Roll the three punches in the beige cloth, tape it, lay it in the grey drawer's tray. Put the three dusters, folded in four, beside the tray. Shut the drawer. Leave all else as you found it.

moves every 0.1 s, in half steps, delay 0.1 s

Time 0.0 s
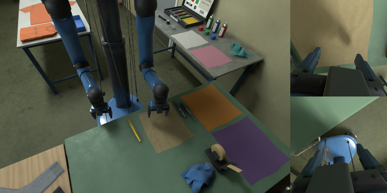C551 R435716381500600500400500493094e397666451 L523699375500600500400500493094e506665449

hold
R500494500 L500494500
R500482500e500482500 L500482500e500482500
R500466500e500464500 L500466500e500464500
R500454500e500456500 L500454500e500456500
R500446502e500458500 L500446502e500458496
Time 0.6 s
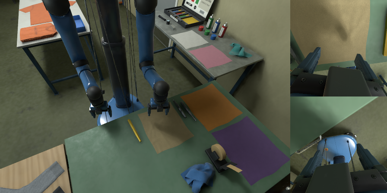C551 R435711381500600500400500493094e397662451 L523693375500600500400500493094e506661449

R500450500e500460500 L500450500e500458498
R500460500e500460500 L500460500e500460500
R500462500e500460500 L500462500e500460500
R500464500e500460500 L500464500e500460502
R500476500e498462502 L500474500e498462504
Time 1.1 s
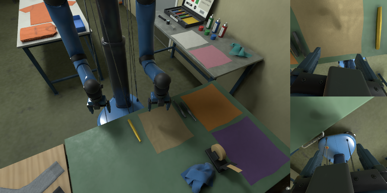C551 R435698381500600500400500493094e397651451 L523681375500600500400500493094e506650448

hold
R500498502
hold
hold
hold
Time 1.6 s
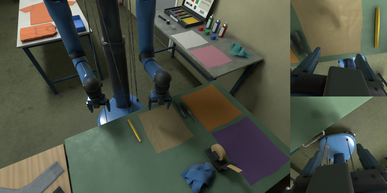C551 R435696382500600500400500493094e397646451 L523679375500600500400500493094e506645449

B501501502
B503508512
B507520528
B511532545
B515541557
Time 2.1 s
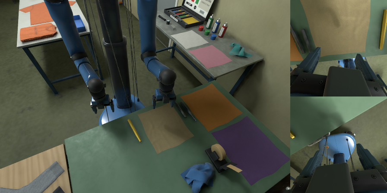C551 R445696380501600500401501487094e402646448 L533678378501600500401501487094e511645450

B516546564
B516547565
B514543561
B512536552
B509526539
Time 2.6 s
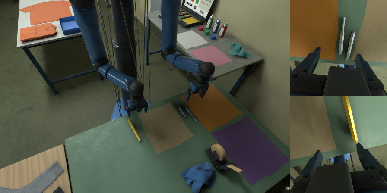C551 R496697376499600500407499464094e435646433 L582679395499600500407500464094e541645460

B505514522
R492500498
hold
hold
hold
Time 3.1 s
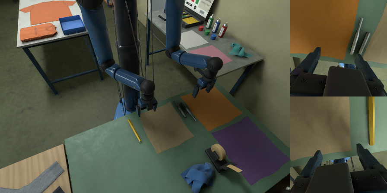C551 R505696378500600500409500459094e446646431 L590679402500600500409500459094e549645466

hold
hold
hold
hold
hold
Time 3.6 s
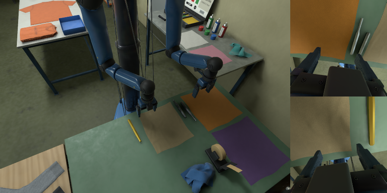C551 R506696378500600500409500459094e446646430 L591679402500600500409500459094e549645466

hold
R492500491500500500495 L489508496500500500494
R487502481500498500485 L479518493500500500483
R480504470 L465530491
R472504463500496500485 L454538485500500500472
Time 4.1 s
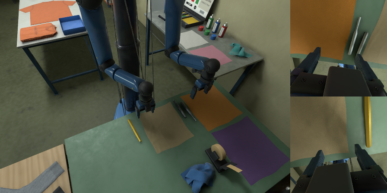C551 R504697375500600500409500458079e446646430 L587681401500600500409500459094e548645466

R467504458500496500500 L449540483
R467504458500496500490 L449538483500498500477
R469504458 L448540485
R471504459500496500491 L451540484498500499488
R471506459 L451538484
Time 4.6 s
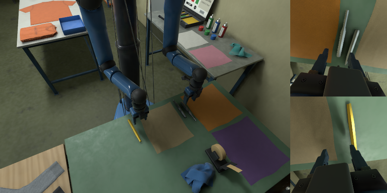C551 R495698364500600501411501455053e447646428 L573693396501600501409501458047e545645470

R471504459497496501495 L452538484499500502495
R475504467 L462532488
R483502475500498500500 L471522491
R491502489 L485510495
R497500497
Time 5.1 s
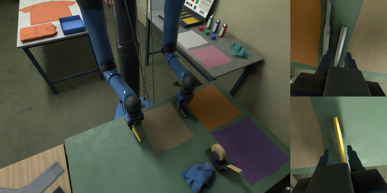C551 R489699355500600500412501453045e449645424 L563701393500600500409500459037e544646470

hold
hold
hold
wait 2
R502498501
hold
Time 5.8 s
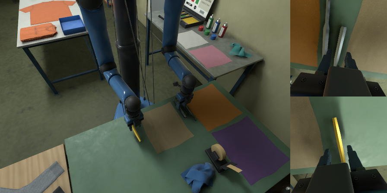C551 R489699355500600500412500453045e449645424 L563701393500600500409500459037e544646470

hold
hold
L500502500500500500497
L498506499
L500510500
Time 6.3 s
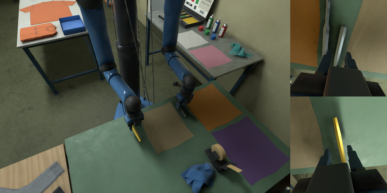C551 R489699355500600500412500453045e449645424 L563701393500600500409500458037e544646470

L500512500500500500494
L499512502
L499510502
L500510500
L500510500
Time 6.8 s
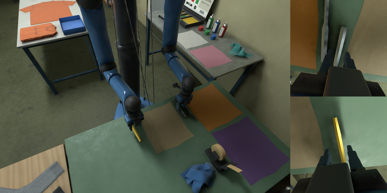C551 R489699355500600500412500453045e449645424 L563704393500600500409500458031e544646470

L500510500
L500510500500500500497
L500508500
L500504500
L500504500
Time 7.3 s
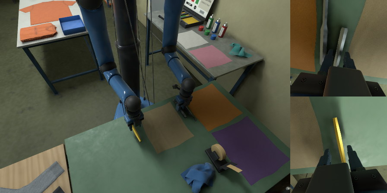C551 R489699355500600500412500453045e449645424 L563707393500600500409500458028e544646470

L500504500
L500504500
L500506500
L500506500
L500504500
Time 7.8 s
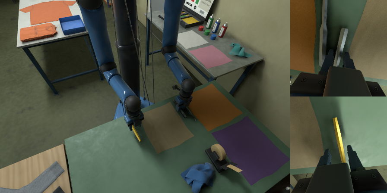C551 R489699355500600500412500453045e449645424 L563709393500600500409500458028e544646470

L500504500
L499506502
L499506502
L500506500
L500504500
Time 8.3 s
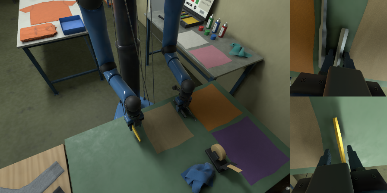C551 R489699355500600500412500453045e449645424 L563710393500600500409500458028e544646470

L500504500
L500506500
hold
L500500500
hold
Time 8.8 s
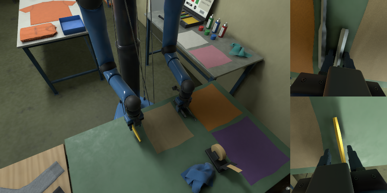C551 R489699355500600500412500453045e449645424 L563711393500600500409500458028e544645470

hold
hold
hold
hold
L502498501500498500472
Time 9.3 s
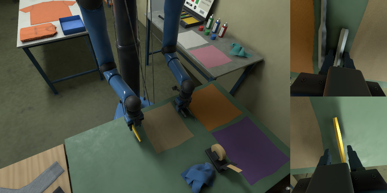C551 R489699355500600500412500453045e449645424 L563711393500600500409500458028e544646470

L502496501
hold
hold
hold
hold
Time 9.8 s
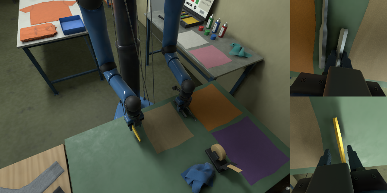C551 R489699355500600500412500453045e449645424 L563710393500600500409500458017e544646470

hold
L498482499
L498464499500502500500
L494456494500508500500
L490458486500516500500
L488468477500524500500
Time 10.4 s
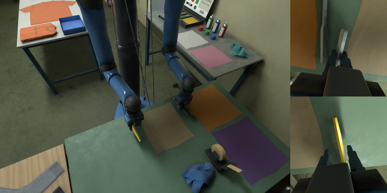C551 R489699355500600500412500453045e449645424 L562703392500600500408500462017e544646470

L486482472500530500500
L485490470500532500500
L484494472500532500500
L484496472500532500500
L483498474500532500500
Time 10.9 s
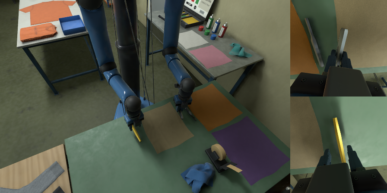C551 R489699355500600500412500453045e449645424 L558700385500600500401500489017e544645464

L484500472498530499500
L484502472498530499500
L482500471500532500500
L481500473500532500500
L482500471500532500500
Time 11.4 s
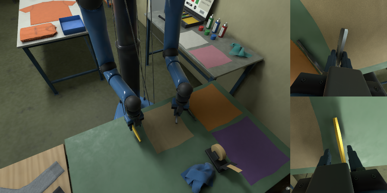C551 R489699355500600500412500453045e449645424 L553700377500600500402500520017e544644457

L484500472500532500500
L484498472500532500500
L483500474500532500500
L484500472500532500500
L484500472500532500500
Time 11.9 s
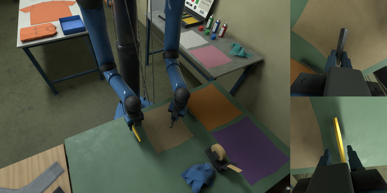C551 R489699355500600500412500453045e449645424 L549701369501600500413500549017e544641449

L482500471500532500500
L482500471499532502500
L483500474499532502500
L483500474498532499500
L481500473498532499500
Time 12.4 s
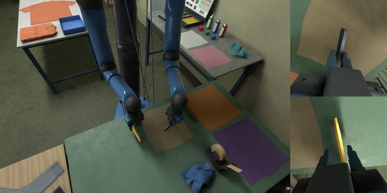C551 R489699355500600500412500453045e449645424 L544702361500600500432500573017e543639441

L482500471500532500500
L484502472500530500500
L486506472500528500500
L488518479500520500500
L492528485500512500500
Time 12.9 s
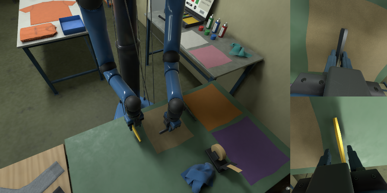C551 R489699355500600500412500453045e449645424 L540703353500600500455500589017e541635433

L496524494
L499514497
L500512500
L502510501
hold
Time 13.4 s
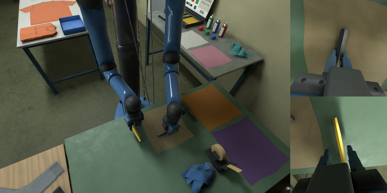C551 R489699355500600500412500453045e449645424 L539709352500600500458500591017e541633430

hold
hold
L499500502500500500512
hold
hold
hold
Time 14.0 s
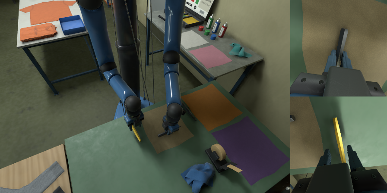C551 R489699355500600500412500453045e449645424 L539710352500600500458500591017e541633430

hold
hold
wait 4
L500482500
L499466502
L506460508500492500500
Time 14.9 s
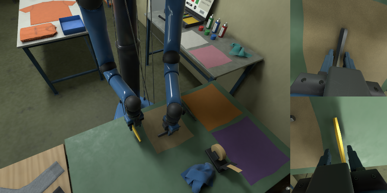C551 R489699355500600500412500453045e449645424 L539708352500600500458500591029e541633430

L512460514500484500500
L518470521500476500500
L520482528500470500500
L522492530500468500500
L524498529500468500500
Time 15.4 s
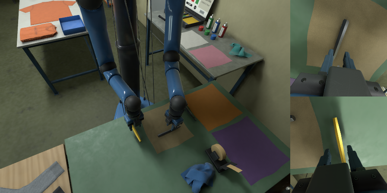C551 R489699355500600500412500453045e449645424 L543700357500600500443500582029e542636436

L524502529500470500500
L524502531500470500500
L524502531500468500500
L524500531500468500500
L524500529500470500500
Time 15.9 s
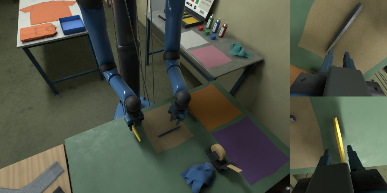C551 R489699355500600500412500453045e449645424 L549700365500600500421500561029e544640445

L524502529500470500500
L524500531500468500500
L524500531502468501500
L524500531502470501500
L524500529501470498500
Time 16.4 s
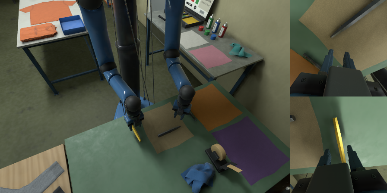C551 R489699355500600500412500453045e449645424 L556700373500600500406500535029e545642452

L524502531501468498500
L524502531500468500500
L524500529500470500500
L524500529500468500500
L524500531500468500500
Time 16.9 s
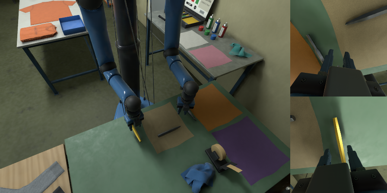C551 R489699355500600500412500453045e449645424 L563700381500600500400500506029e546644459

L524500531500470500500
L524500529500470500500
L524502529500468500500
L524502529500468500500
L522502530500470500500
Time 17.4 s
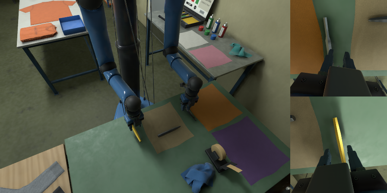C551 R489699355500600500412500453045e449645424 L569700389500600500403500476029e546645465

L518508523501476498500
L513516517501484498500
L508514509500492500500
hold
hold
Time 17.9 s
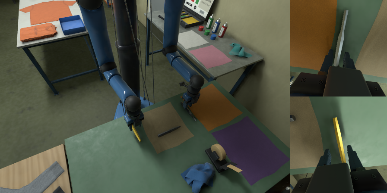C551 R489699355500600500412500453045e449645424 L574703395500600500409500458029e545645469

hold
L500512500
L500524500500500500497
L500530500
L501528498
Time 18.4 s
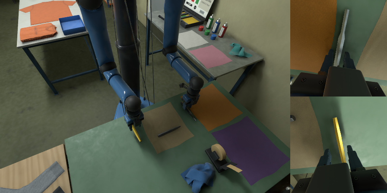C551 R489699355500600500412500453045e449645424 L574707394500600500409500458029e545645469

L500516500
L500504500
hold
L500500500500500500474
hold
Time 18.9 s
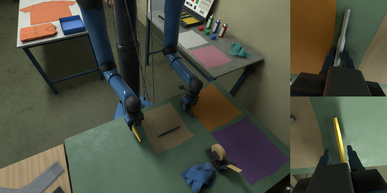C551 R489699355500600500412500453045e449645424 L574710394500600500409500458020e545645469

hold
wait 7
L498482499
L496466499500502500500
L492458493500508500500
L487460489500516500500
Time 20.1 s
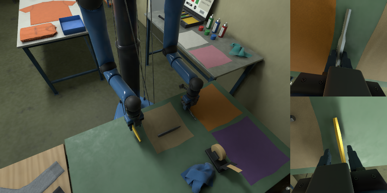C551 R489699355500600500412500453045e449645424 L574706394500600500409500458017e545645469

L484470484500524500500
L483482482500528500500
L481490481500530500500
L479494481500532500500
L478496478500532500500
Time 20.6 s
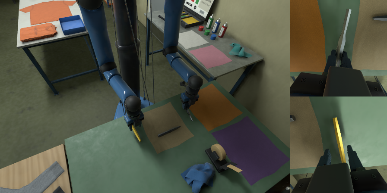C551 R489699355500600500412500453045e449645424 L569700390500600500402500479017e545645466

L478498478500532500500
L478500478500532500500
L478500478500530500500
L478498478500532500500
L477500480500532500500
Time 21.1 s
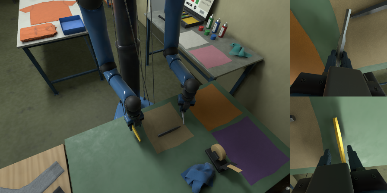C551 R489699355500600500412500453045e449645424 L563700384500600500400500510017e545644462

L478500478499532502500
L478500478499530502500
L477500480500530500500
L477498480498532499500
L478498478498532499500
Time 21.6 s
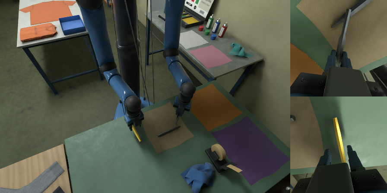C551 R489699355500600500412500453045e449645424 L557700378500600500408500539017e545643457

L478500478500532500500
L478500478500532500500
L478500478500530500500
L477500480500530500500
L476498477500532500500
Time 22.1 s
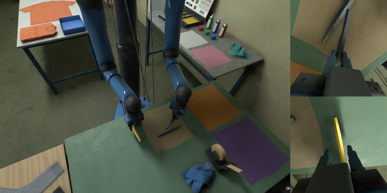C551 R489699355500600500412500453045e449645424 L551701372500600500424500565017e544642452

L477500480500532500500
L478498478500532500500
L478498478500530500500
L478502478499530502500
L483512482499524502500
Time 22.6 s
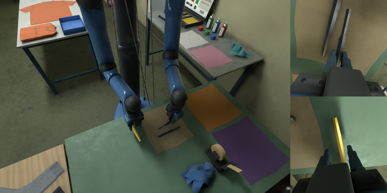C551 R489699355500600500412500453045e449645424 L544701366501600500447500585017e543640446

L487522487500514500500
L494520492498506499500
L499514497
L499514502
L499514502
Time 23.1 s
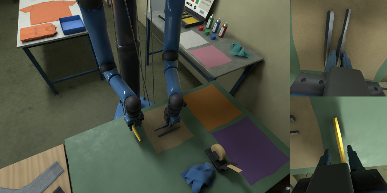C551 R489699355500600500412500453045e449645424 L542706363500600500458500591017e542639442

L500512500
L500510500
L500506500
hold
hold
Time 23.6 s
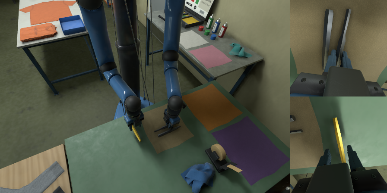C551 R489699355500600500412500453045e449645424 L542709363500600500458500591017e542639442

L499498502500500500510
L499500502500500500509
hold
L500498500
hold
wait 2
